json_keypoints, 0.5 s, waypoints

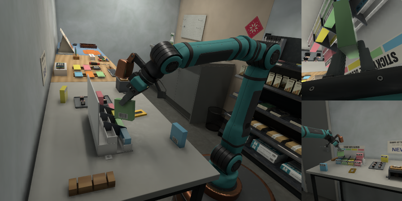R 686 33 173, 50 -31 -81, 62 78 9, 24. Base. Camera 832 675 453, -34 -86 -38, -94 32 11
{"arm": {"points": [626.3, 70.4, 269.7, 672.9, 16.4, 170.8, 700.1, 50.3, 174.7]}, "base": [0.0, 0.0, 0.000]}

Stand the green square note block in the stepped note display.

{"arm": {"points": [709.5, 55.0, 272.4, 718.9, -12.9, 172.1, 755.2, -3.8, 176.4]}}
